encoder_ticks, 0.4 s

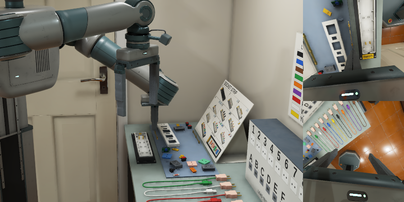R joints 100 16 -87 86 -81 97 -108, 625 -14 435, 0 0 -100, 0 -100 0, 128. L joints 57 20 117 109 -56 -88 -3, 162 662 59, 0 0 -100, -71 -71 0, 0. Torso joints 821. Base. Camera 1361 -894 803, -59 75 -30, 79 62 1
3186,2226,1063,3031,1129,3148,815,128,2694,2278,3384,3294,1412,1045,2016,0,821,0,0,2048

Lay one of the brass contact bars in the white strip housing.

3186,2225,1063,3031,1129,3148,816,128,2745,2135,3403,3449,1448,1056,2000,0,821,0,0,2048
